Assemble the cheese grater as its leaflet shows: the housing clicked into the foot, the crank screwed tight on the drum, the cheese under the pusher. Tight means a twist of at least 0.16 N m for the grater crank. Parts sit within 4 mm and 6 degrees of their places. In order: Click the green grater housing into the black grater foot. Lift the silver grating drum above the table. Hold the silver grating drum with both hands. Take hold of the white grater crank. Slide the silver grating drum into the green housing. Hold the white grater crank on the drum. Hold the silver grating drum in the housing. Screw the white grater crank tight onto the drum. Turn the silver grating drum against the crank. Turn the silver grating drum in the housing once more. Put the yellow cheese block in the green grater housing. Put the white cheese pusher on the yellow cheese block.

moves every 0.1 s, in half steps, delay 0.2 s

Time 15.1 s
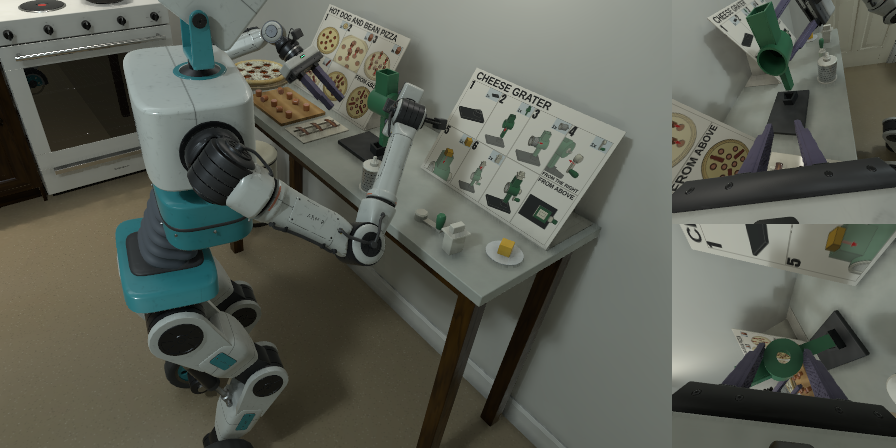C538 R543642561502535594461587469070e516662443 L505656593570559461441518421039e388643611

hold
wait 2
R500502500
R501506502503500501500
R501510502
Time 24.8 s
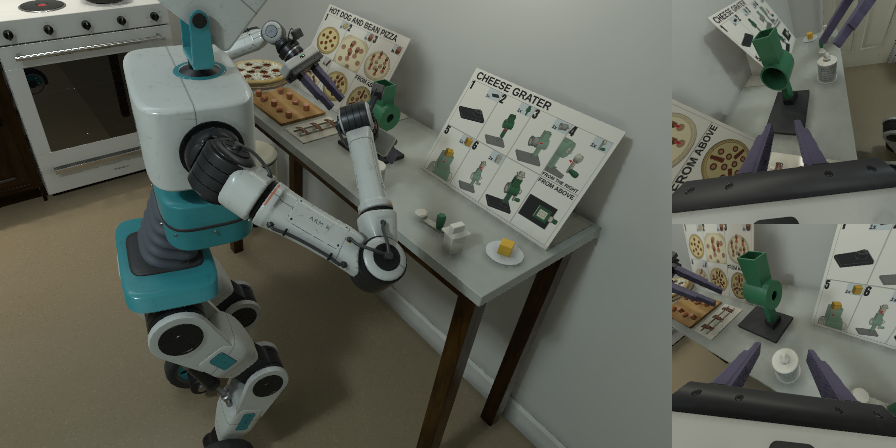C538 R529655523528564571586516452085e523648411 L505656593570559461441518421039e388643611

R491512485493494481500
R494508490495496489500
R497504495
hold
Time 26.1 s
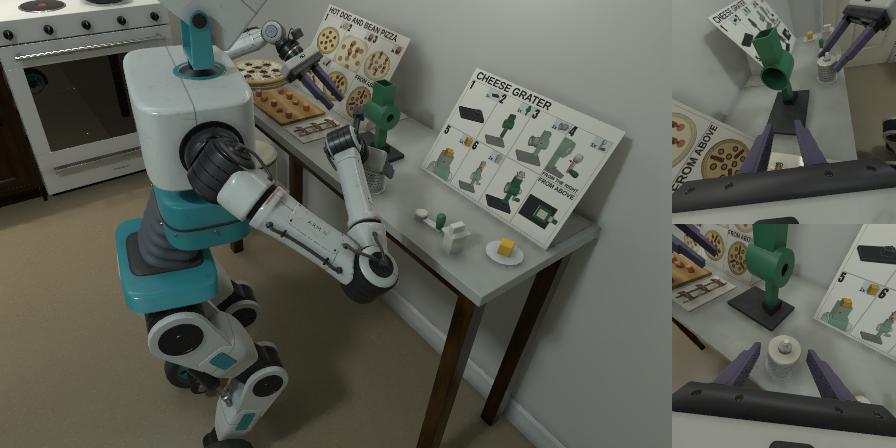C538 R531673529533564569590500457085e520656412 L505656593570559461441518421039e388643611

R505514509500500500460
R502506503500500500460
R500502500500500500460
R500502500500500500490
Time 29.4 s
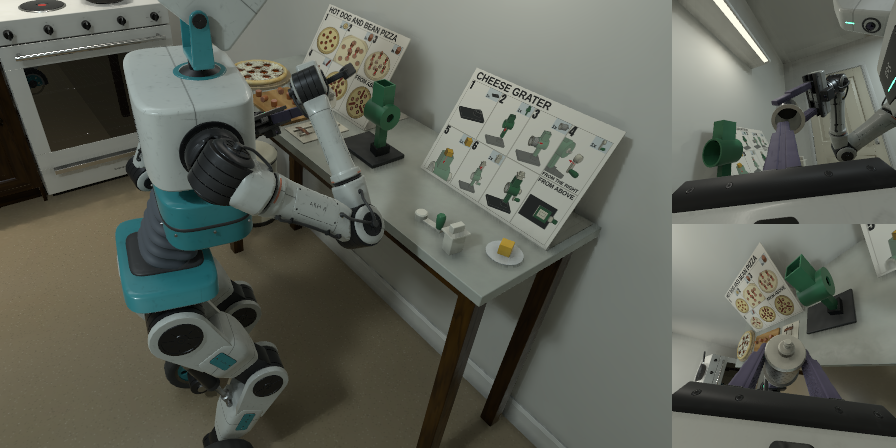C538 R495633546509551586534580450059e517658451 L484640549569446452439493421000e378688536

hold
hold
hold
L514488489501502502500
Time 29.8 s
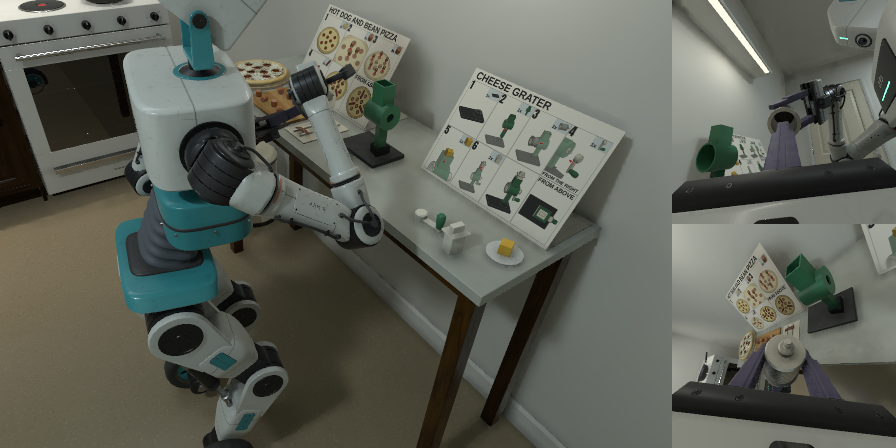C538 R495633546508551586533580450059e517658451 L482640548566442453438493422000e379688534

L530476477503502501500
L537470473
L538468474501500502533
L531472479e525506499
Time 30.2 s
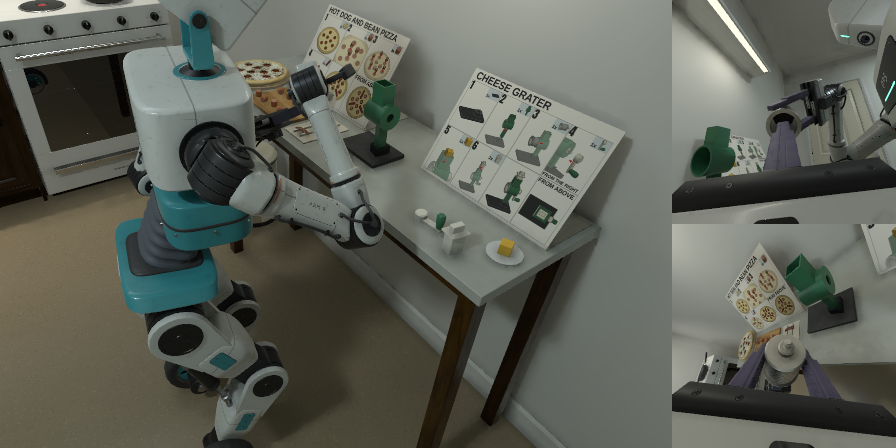C538 R495633546509551586534580450059e517658451 L487636545566442452437493422000e382689536

L523480484e521504496
L513490490e511502498
Le503502501
L500500500
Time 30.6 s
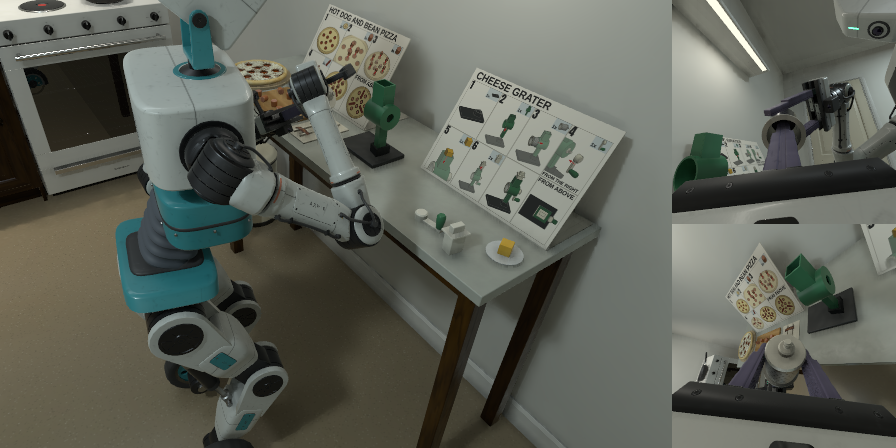C538 R495633546509551586534580450059e517658451 L493631541566443452438493422027e386690536

hold
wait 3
R500500500498500501523
hold
hold
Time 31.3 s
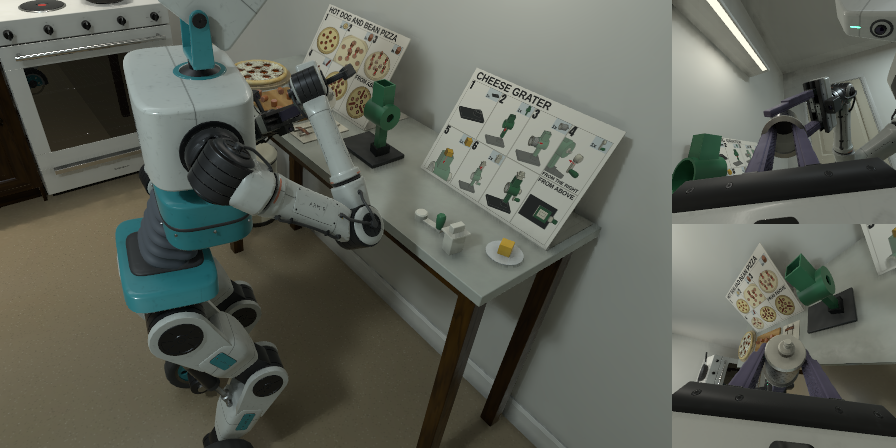C538 R495633546508551586533580450059e517658451 L493631541567443452438493422028e386690536

hold
hold
hold
hold
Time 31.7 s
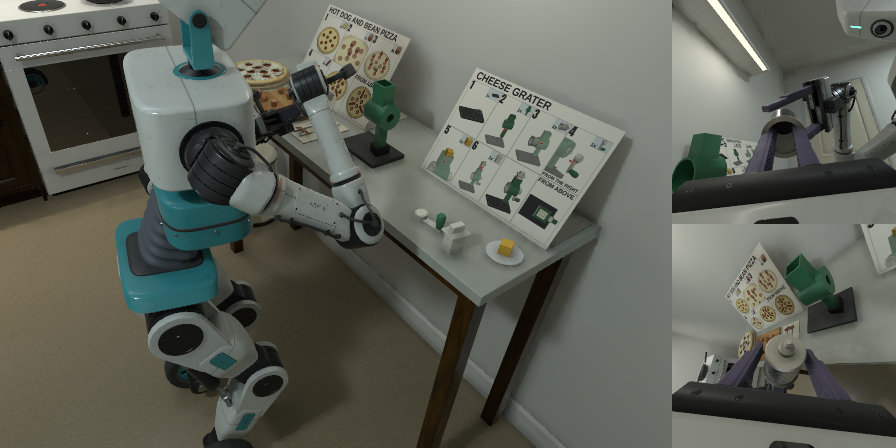C538 R495633546508551586533579449082e517658451 L493631541567443452438493422028e386690536

hold
R500492488
R496480467
R495472449
R496470444e527470474
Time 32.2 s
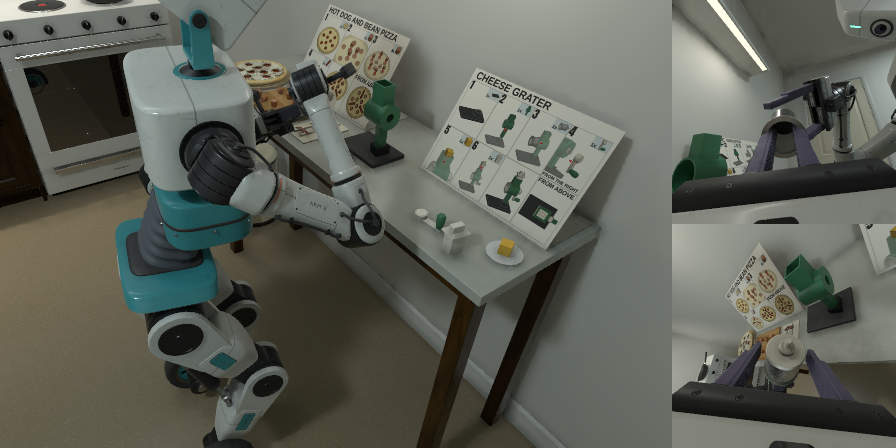C538 R495631542508551586533580449082e518657451 L493631541567443452438493422028e386690536

R513478441496498493468e535460453 L495498510500500504500
R540496438487496487500e539458425 L485494530502500511500
R563514438481492481500e531464404 L477496554504500521500
R577528439478490476500e518480398 L474498572503502528500
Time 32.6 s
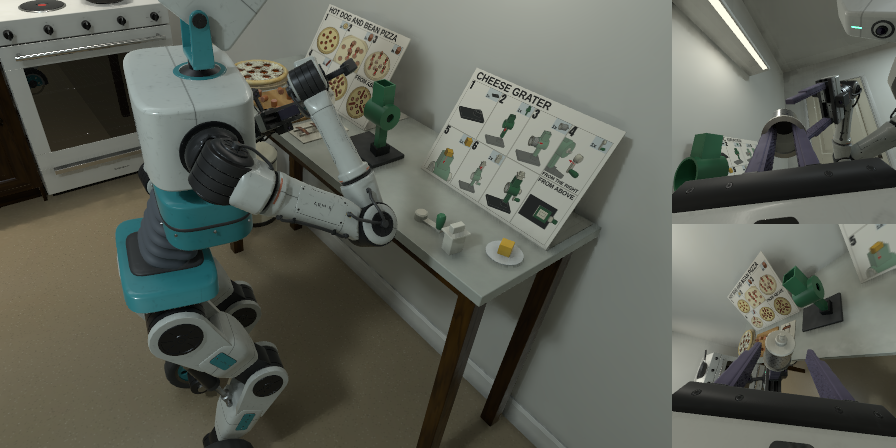C538 R500627528510555583540574446078e525650441 L491630545570448451438490422028e384690539

R583540440481490472500e498500405 L488504580505506532500
R580552442482488471500 L509514581505510532500
R577564446483488468500 L530524580503514531500
R574570448486490466500 L546534575503516531500
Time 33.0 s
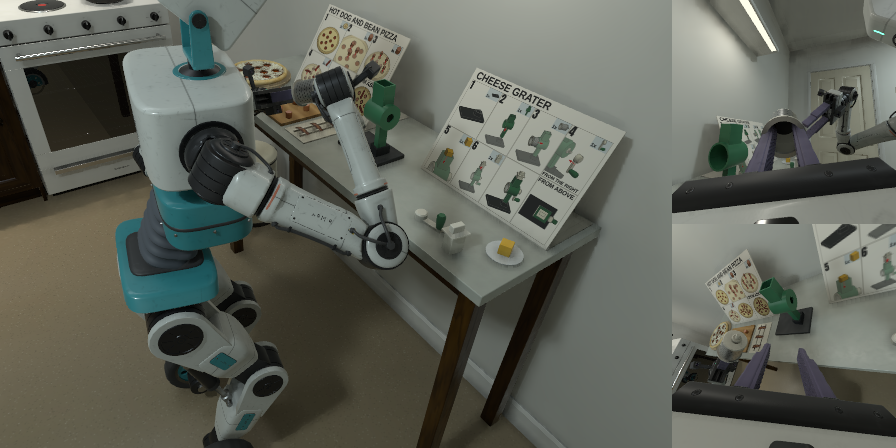C538 R515635516515563576556558441050e525649419 L489632560577466446438480424028e378684562

R573570451488490465500 L555538572503518528500
R575568450486490466500 L560540569503520528500
R578564448486492466500 L562540568502520529500
R581560448486494466500 L563540565501520528500
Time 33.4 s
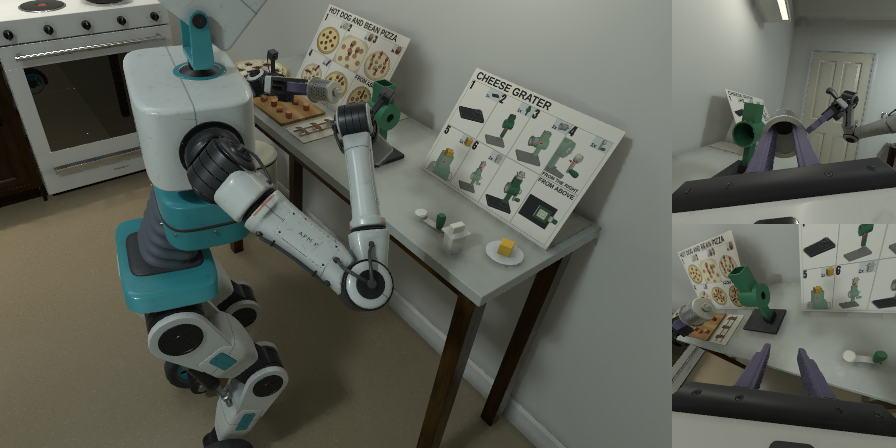C538 R531650505525565571573536441050e516653399 L501640576573484434433467434027e389675587

R579554449485494467500 L564538555501520525500
R576548451486494469500 L562532544501520521500
R564540459487496475500 L554524531500516516500
R547532469491496482500 L544516515500510512500
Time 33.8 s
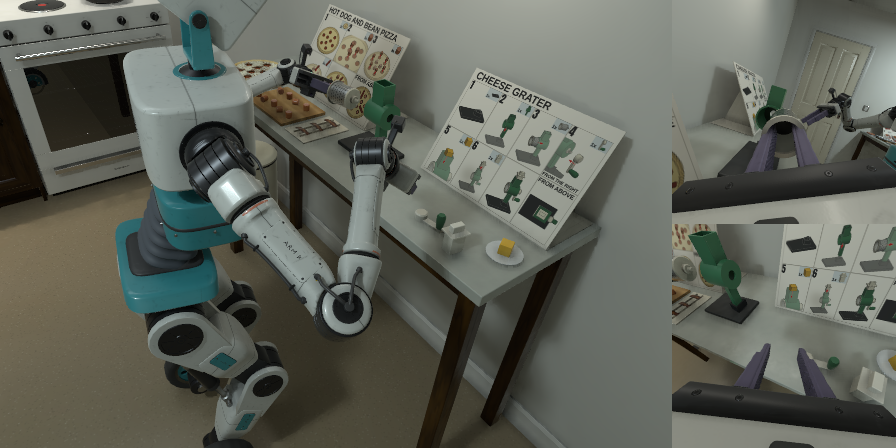C538 R548662494538565566582510443050e507652384 L514648588563497422430455445027e410665601

R529520482494498487500 L535510500500506507500
R512508493 L527504483
L518500480
L509500488
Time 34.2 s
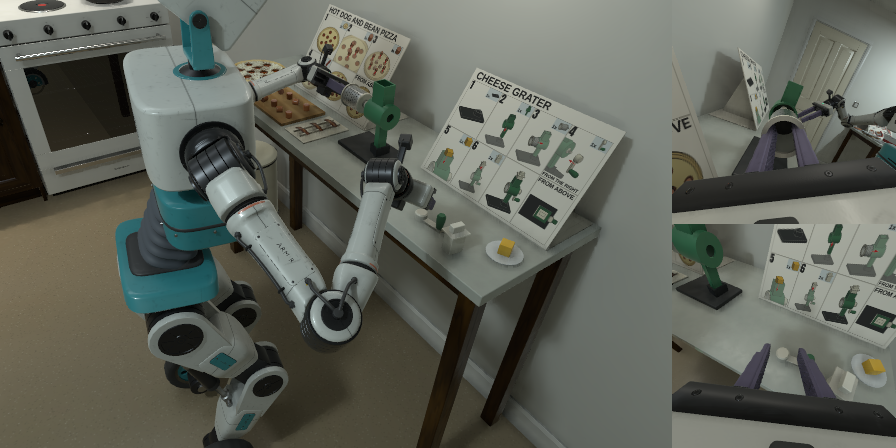C538 R556667490543564564583500445050e504651380 L522650588558500418429450450027e422662602

hold
hold
hold
R506518510 L506498491
R512536520499498503500 L513496483501502497500
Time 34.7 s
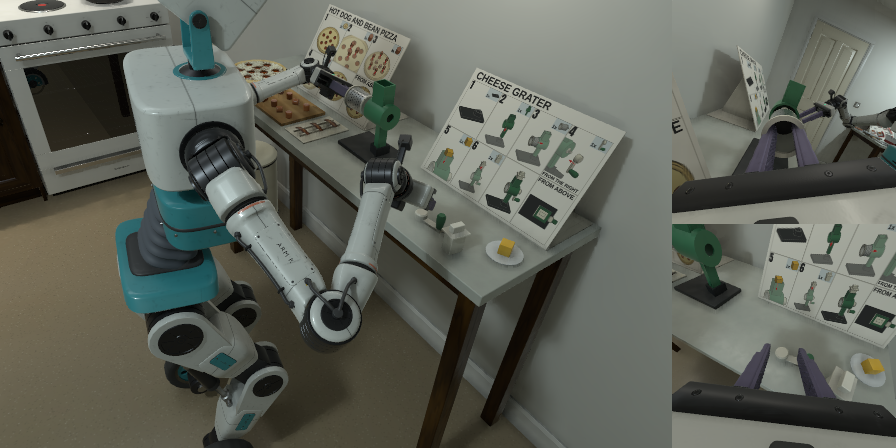C538 R555667490543564564583500444050e504651380 L523650587558500419429450450027e422662601

R515542524 L515498482507502489500
R515540524500500500500 L512500486515500479500
R511536519 L507500489518500472500
R511526514500500500475 L506500491520500471500
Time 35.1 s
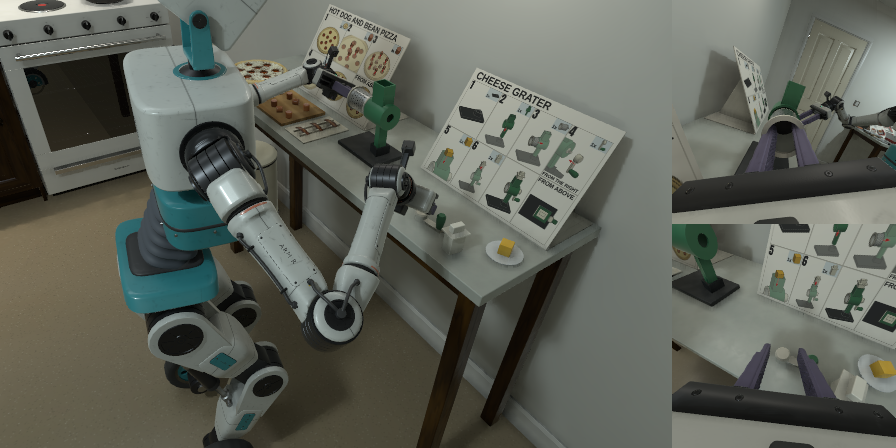C538 R558675495542565564583501445050e505656385 L526650583558500418425459447027e424663600

R505514509 L505500492520500471500
R502506503 L503498493520500471500
L502498496518500472500
L502500496518500475500
